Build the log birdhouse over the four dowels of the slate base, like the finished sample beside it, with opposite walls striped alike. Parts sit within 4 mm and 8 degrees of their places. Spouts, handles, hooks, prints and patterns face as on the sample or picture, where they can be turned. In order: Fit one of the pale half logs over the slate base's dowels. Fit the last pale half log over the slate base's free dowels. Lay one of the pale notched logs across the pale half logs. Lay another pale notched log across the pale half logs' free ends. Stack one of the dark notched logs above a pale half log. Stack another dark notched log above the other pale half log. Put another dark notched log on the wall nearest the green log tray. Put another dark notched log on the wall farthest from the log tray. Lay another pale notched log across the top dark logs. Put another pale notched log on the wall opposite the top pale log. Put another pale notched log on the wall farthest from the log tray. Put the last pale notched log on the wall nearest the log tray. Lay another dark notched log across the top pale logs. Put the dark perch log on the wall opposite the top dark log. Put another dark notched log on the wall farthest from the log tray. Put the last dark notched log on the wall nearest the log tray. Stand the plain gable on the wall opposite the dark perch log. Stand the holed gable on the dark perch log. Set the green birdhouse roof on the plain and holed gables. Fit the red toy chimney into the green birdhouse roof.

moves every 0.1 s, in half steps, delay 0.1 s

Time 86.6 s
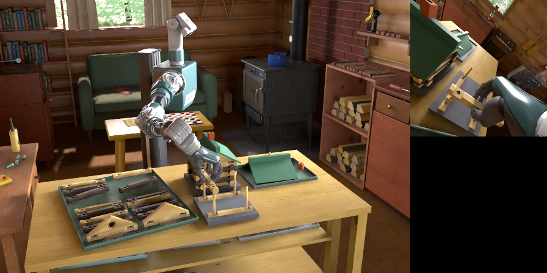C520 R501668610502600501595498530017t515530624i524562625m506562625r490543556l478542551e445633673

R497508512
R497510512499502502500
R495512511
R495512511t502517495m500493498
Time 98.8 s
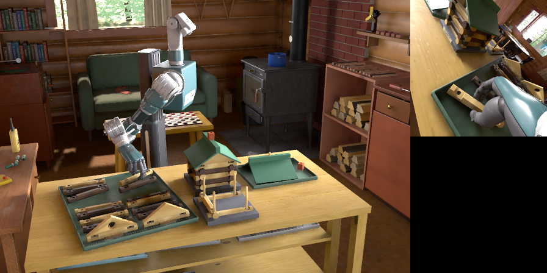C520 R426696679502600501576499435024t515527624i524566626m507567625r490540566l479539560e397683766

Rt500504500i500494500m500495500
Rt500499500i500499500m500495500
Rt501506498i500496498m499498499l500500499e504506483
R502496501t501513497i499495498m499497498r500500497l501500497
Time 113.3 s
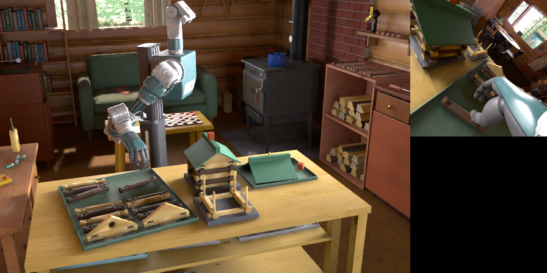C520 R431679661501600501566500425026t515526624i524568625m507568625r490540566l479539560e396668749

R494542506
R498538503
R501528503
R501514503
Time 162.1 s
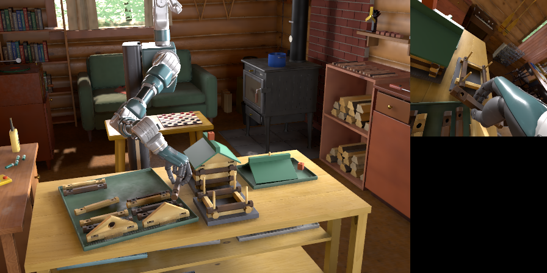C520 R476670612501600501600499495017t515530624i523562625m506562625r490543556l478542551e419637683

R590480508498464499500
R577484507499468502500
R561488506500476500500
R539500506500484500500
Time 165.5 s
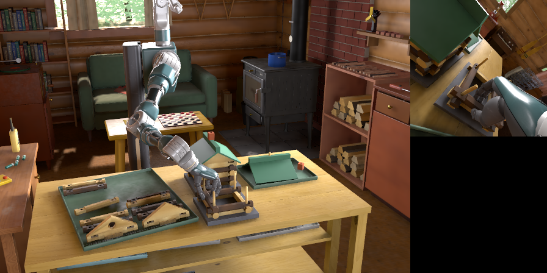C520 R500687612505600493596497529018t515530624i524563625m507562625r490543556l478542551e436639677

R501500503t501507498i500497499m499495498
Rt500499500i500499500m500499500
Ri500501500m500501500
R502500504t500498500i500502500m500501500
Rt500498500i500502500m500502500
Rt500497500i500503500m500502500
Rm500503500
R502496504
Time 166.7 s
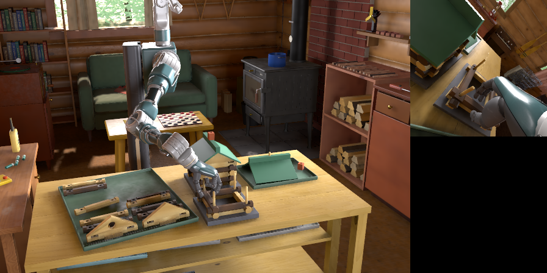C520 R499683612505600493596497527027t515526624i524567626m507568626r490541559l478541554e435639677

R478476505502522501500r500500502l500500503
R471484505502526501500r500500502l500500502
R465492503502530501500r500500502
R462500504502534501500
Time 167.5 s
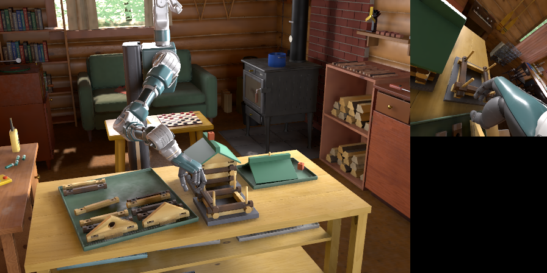C520 R485679613502600495599498485027t515525624i524567626m507568626r490541565l479540559e421642686

R457508503502538501500
R456508505503538499500
R456508505503538499500
R457508503502538501500
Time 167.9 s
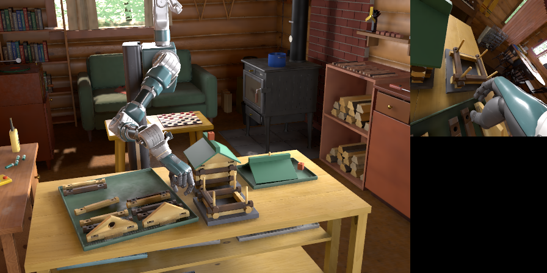C520 R475681613500600497591499458027t515525624i524567626m507568626r490540566l478539560e414645693

R457508503500538500500
R457508503501538498500
R457508503503538499500
R457506503503536499500
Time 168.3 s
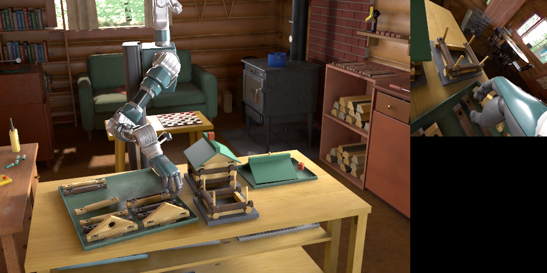C520 R465683613500600499576499435027t515525624i524567626m507568626r490540566l478539560e410648700

R457506503501536498500
R456508505501538498500
R459510504501536498500
R465512503501532498500
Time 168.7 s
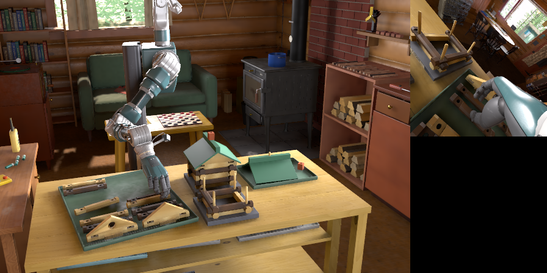C520 R455685614501600500553500415027t515525624i524567626m507568626r490540566l478539560e407651708

R475516503500524500500
R486518503502514501500
R496514502502506501500
R499508502500502500500
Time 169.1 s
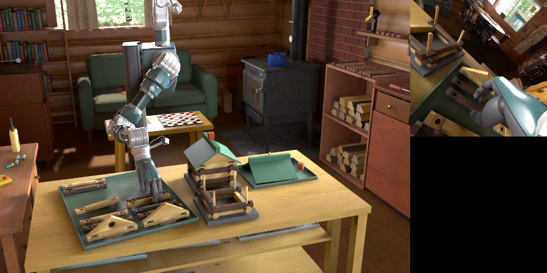C520 R451688614502600501542501409027t515525624i524567626m507568626r490540566l478539560e407653710

hold
hold
hold
R502508501
R500518500
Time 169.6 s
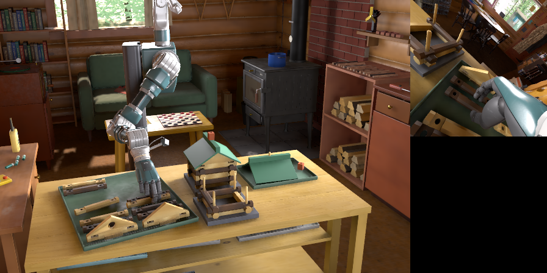C520 R451689614502600501542500409027t515525624i524567626m507568626r490540566l478539560e407654711

R500524500
R502524501
R501518503
R499514504
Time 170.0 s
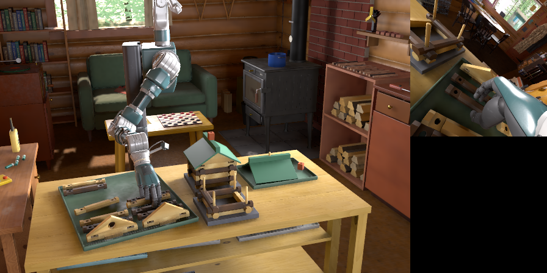C520 R451694613502600501542500409027t515525624i524567626m507568626r490540566l478539560e408655711

R498508511
R497502515
R495500518
R492498519
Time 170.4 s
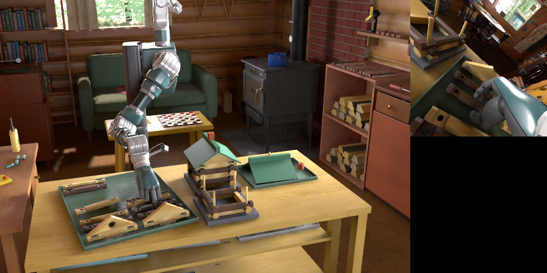C520 R450695615502600501542500409027t515525624i524567626m507568626r490540566l478539560e408655713

R496500514
R497500508
hold
hold
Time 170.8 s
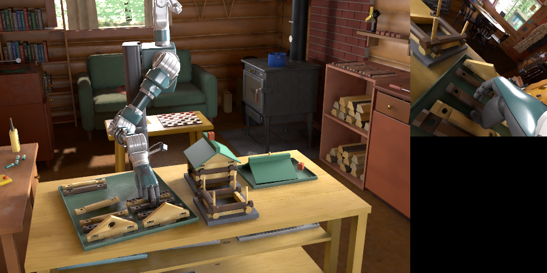C520 R449695617502600501542500409027t515525624i524567626m507568626r490540566l478539560e407656715

hold
R508502498
R514504497
R511508498
R506510502
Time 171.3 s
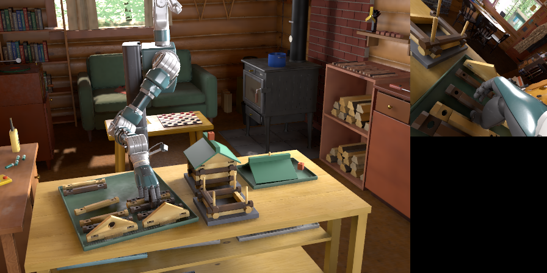C520 R450695617502600501542500409027t515525624i524567626m507568626r490540566l478539560e407656714

hold
hold
hold
R502502501t500505500i500494500m500494500
hold
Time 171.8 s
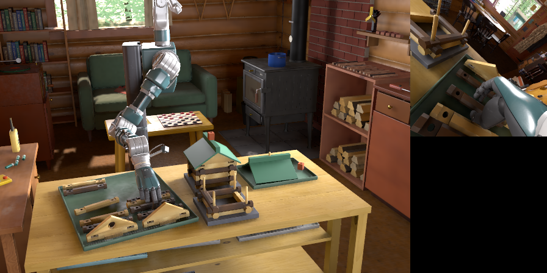C520 R450697616502600501542500409027t515525624i524567626m507568626r490540566l478539560e408656714

Rt500505500i500494500m500494500
R502500504t500499500i500499500m500494500
Rt501506499i499497499m499497499r500500499
R502498504t501512497i499494498m499495497r500500497l501501498
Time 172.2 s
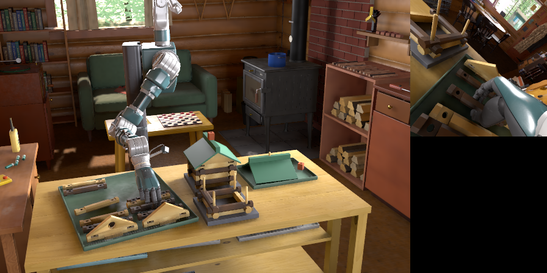C520 R450697616502600501542500409020t515528625i524563626m507562626r490540566l478539560e408656714

R503482502500498500500t502518494i499492497m499494496
R505462503t502517495r500500497l501501497
R509448504500496500500t501517495i499491497m500492497r500500497l501500497
R515446503500494500500r500500497
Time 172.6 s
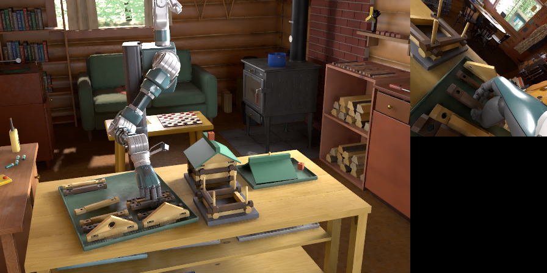C520 R450693616502600501543500410017t515530624i524562625m506562625r490540563l479540558e407655714

R522446503500490500500r500500497l500500498
R526452505500488500500r500500497l500500498
R530456505500484500500
R536458504500482500500r500501497l500501498
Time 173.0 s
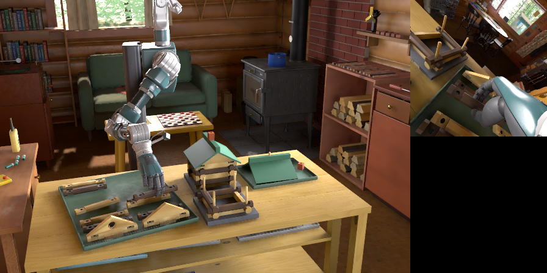C520 R455682617502600501550500413017t514530624i524561625m507562626r490540559l479540554e405651708

R540464505500480500500
R546468503500478500500
R552472505500476500500r499501499l500501498
R556474505500472500500
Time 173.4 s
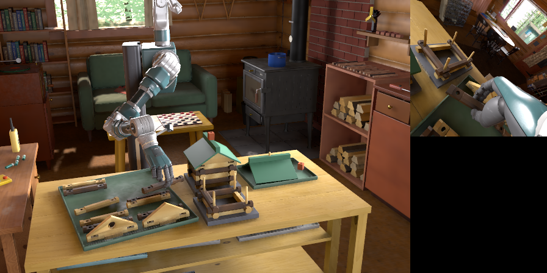C520 R462675617502600501560500420017t514530624i524561625m507562626r490541557l479541553e406648704

R563476505500468500500
R571478505500464500500r500502499
R575478506500462500500
R577478507500460500500
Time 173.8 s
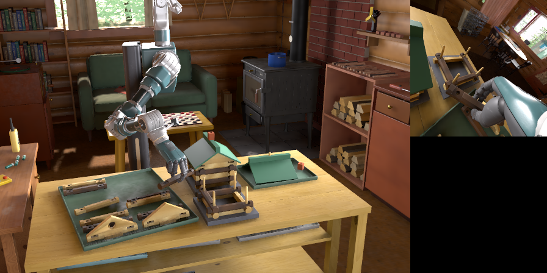C520 R474670617502600502577500436017t514530624i524561625m507562626r490542556l478541551e410644696

R577476507500460500500
R578476508500460500500
R579476506500462500500
R579476506500462500500
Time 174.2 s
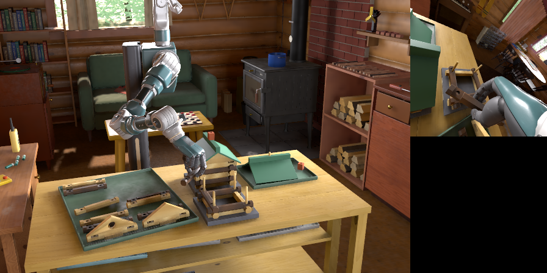C520 R490665618501600502592500461017t514530624i524561625m507562626r490543556l478541551e418640685

R578476505498460499500
R577476507498460499500
R575478506500462500500t503516496
R572480506500464500500
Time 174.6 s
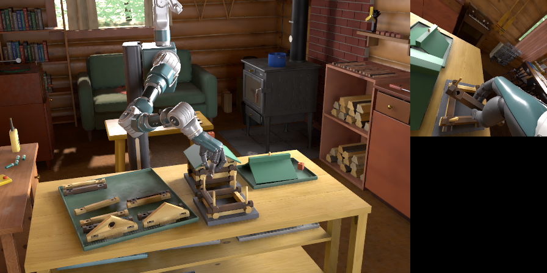C520 R506660618501600502599499489017t514530624i524561625m507562626r490543556l478541551e430634676

R567484508500466500500
R558490507500470500500
R546500506500476500500
R540508505500480500500
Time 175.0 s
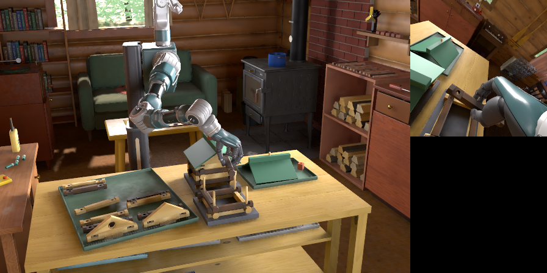C520 R520656618500600502599499513017t515529625i524561625m507562625r490543556l478541551e442627669

R533518505498484499500
R528524504498486499500
R518532505500490500500
R514536504500494500500
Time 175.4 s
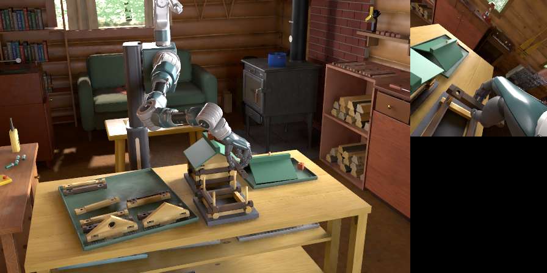C520 R527660619501600501597499526017t515529625i524561625m507562625r490543556l478541551e449624667

R508536505500496500500t501517495
R504530505
R501518506
hold
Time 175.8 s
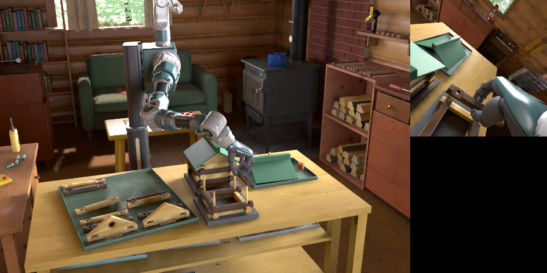C520 R529667619500600502596499530017t515529624i524561625m507562626r490543556l478541551e451626667

R502500504
hold
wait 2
R502504504
R502508504499502502500
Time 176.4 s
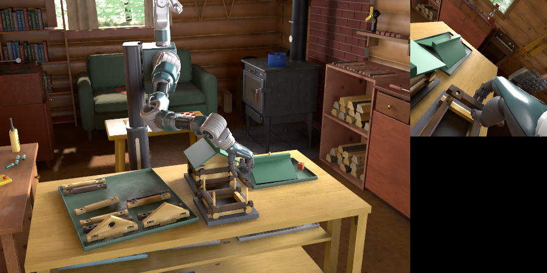C520 R529668619501600502596499529017t515529624i524561625m507562626r490543556l478541551e451626667

R502512504
R502512504501502503500
R502514504
R502512504
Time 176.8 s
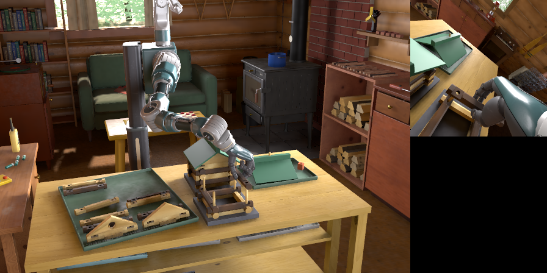C520 R530670618499600502596500528017t515529624i524561625m507562626r490543556l478541551e452626667

R501510506
hold
hold
hold
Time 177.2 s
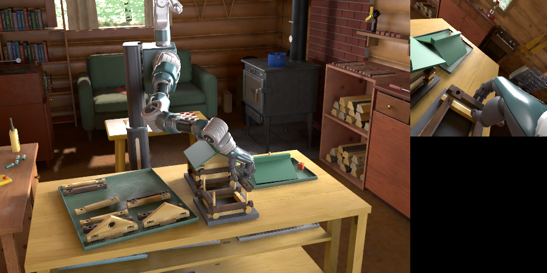C520 R530672618499600502596500528017t515529624i524561625m507562626r490543556l478541551e452626667

hold
hold
R498500506
hold
R499500504
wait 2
R499518504e508496498
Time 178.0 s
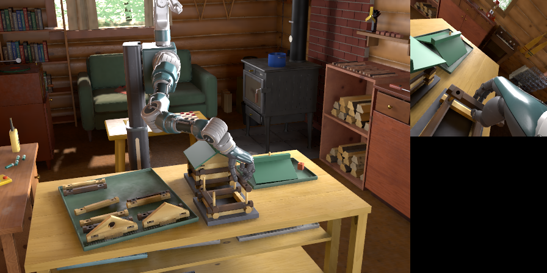C520 R530672618499600502596500528017t515530624i524561625m507562626r490543556l478541551e452626667

R498538506
R497556505
R497562505
R497550505
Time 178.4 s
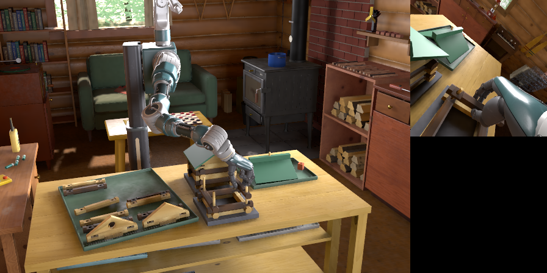C520 R530680619499600502596500528017t515530624i524561625m507562626r490543556l478541551e452628668

R497534505
R497520505
R497512505
hold
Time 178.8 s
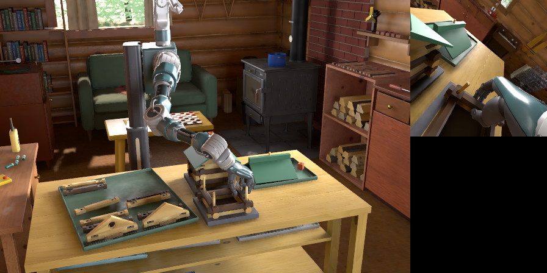C520 R530687619499600502596500528017t515530624i524562625m507562626r490543556l478541551e454631669

R497504505
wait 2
R499502504t502513496i499493498m499494497
R499500504t501504499i499498499m500498499
Rt500499500i500501500m500501500
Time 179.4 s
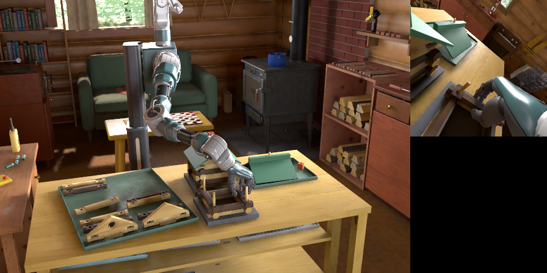C520 R530687619500600502596500528017t515530624i524562625m507562626r490543556l478541551e454631669

Ri500501500m500501500
Rt500498500i500501500m500501500
Rt500497500i500502500m500502500
Rt500496500i500504500m500503500
Rt500497500m500504500
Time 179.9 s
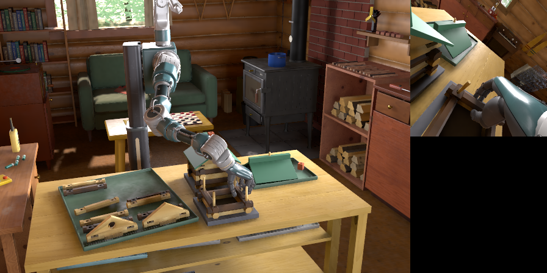C520 R529687619499600502596500528023t515527624i524565626m507566626r490543556l478541551e454631669

R501496503
R499482504m500501500r500499502l501498503
R497468505500502500500t500501500r500498506l501498505
R491462503500504500500r500498504l500499504
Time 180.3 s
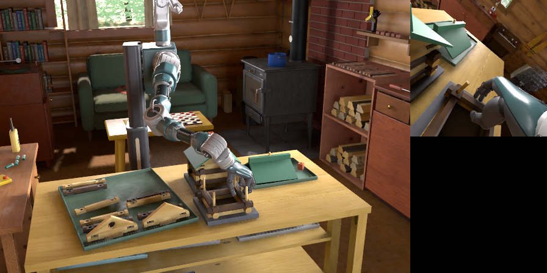C520 R529685618499600502596500528028t515525624i524568626m507569626r490542557l479540552e453630669

R483466501500506500500r500497504l500499503
R474472500500510500500r500499505
R467480500500512500500l500500502
R459488497500514500500l501500502e466500504
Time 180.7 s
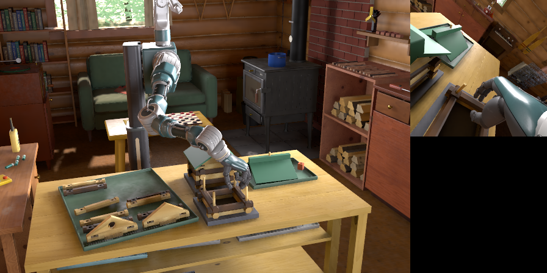C520 R524678618500600502598500521027t515526624i524568626m507568626r490540564l478539556e446630670

R447496494499518502500
R427500488499526502500r500500501l501500502
R409502486500532500500
R397502483500536500500
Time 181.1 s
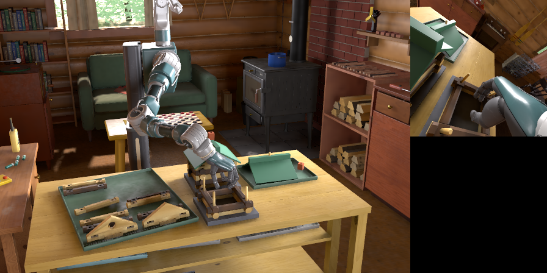C520 R511677615499600502600500507027t515526624i524568626m507568626r490540566l479539558e438631672

R392502482500538500500l500500501
R390502481500538500500e435506534
R390502481500538500500
R390500481500540500500
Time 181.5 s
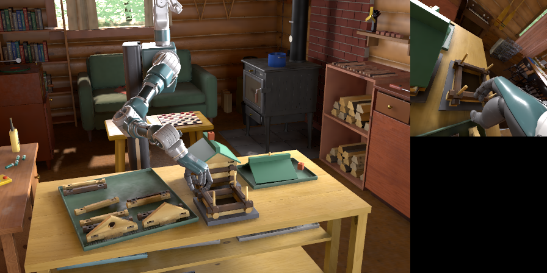C520 R488678611501600502598500480027t515526624i524568626m507568626r490540566l479539559e422635680

R390500481499540502500e466524538
R390500481499538502500e474524536
R392502482500538500500
R390502481500540500500
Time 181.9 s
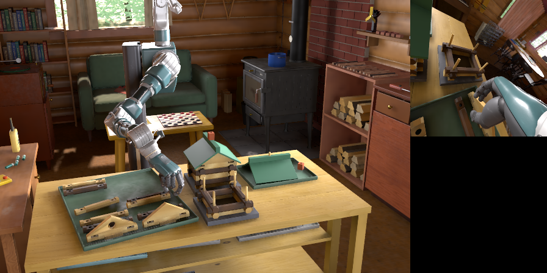C520 R462678606501600502586500450027t515526624i524568626m507568626r490540566l479539560e409639691

R389500480499540502500e483508522
R390500481499538502500e492514519
R394502484500538500500e491506513
R397500483500538500500
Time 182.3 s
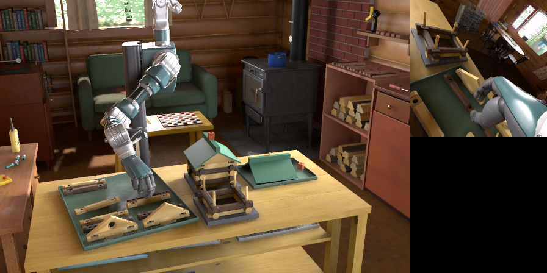C520 R438679602502600502569500427027t515526624i524568626m507568626r490540566l479539560e405641698

R403500485499534502500
R422502488499528502500
R439504491499522502500
R457508493499516502500
